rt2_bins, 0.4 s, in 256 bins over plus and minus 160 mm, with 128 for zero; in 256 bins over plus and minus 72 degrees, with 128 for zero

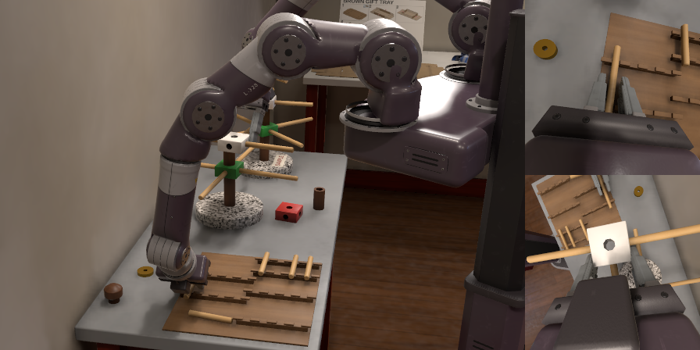R 494 53 254, -14 48 -87, 95 30 1, 57. L 409 295 21, 36 -61 -70, -87 -50 0, 24. Base. Camera -474 1156 763, 58 -72 -38, -77 -63 1

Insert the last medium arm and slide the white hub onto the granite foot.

0 128 128 128 128 128 128 127 128 128 126 128 128 128 255 128 128 128
